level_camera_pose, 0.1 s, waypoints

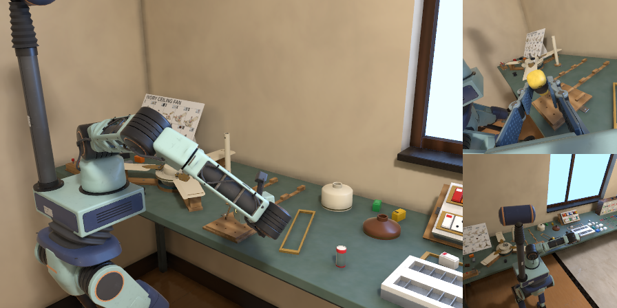R -2 524 1209, -30 17 94, 95 -1 30, 33. Base. Camera 689, -1 31 95, 100 3 0
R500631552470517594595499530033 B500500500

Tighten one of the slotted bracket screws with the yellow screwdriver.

R500632552471517594595499530029
